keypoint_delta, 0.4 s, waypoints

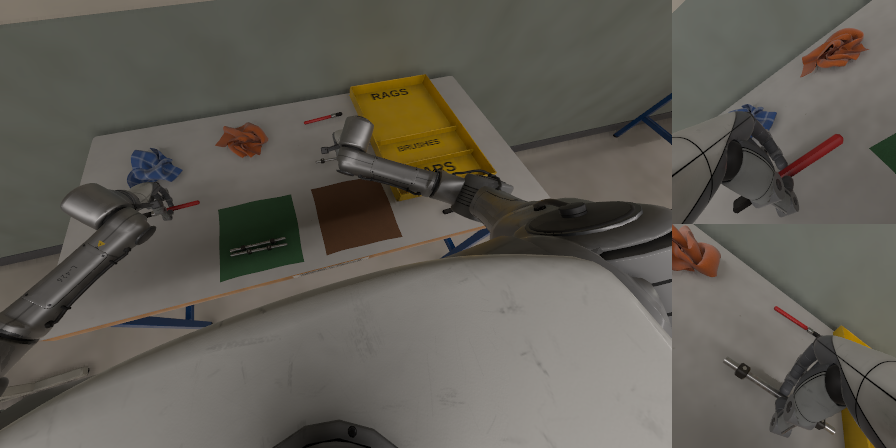R 15 625 564, 0 100 0, -21 0 98, 0, tips 18 42 122, 19 62 123, 7 48 68, -11 46 60. L -505 601 338, 0 100 0, 32 0 -95, 2, tips 18 -38 122, 19 -64 123, 7 -48 68, -11 -46 61. Base. Camera 1462, 0 90 44, 100 0 0

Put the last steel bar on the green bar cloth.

R500494501501500500501500500t500504498i501495498m500500501r500500500 L500500500499500504501500495t499495498i501505498m500500501r500500500 B500500500
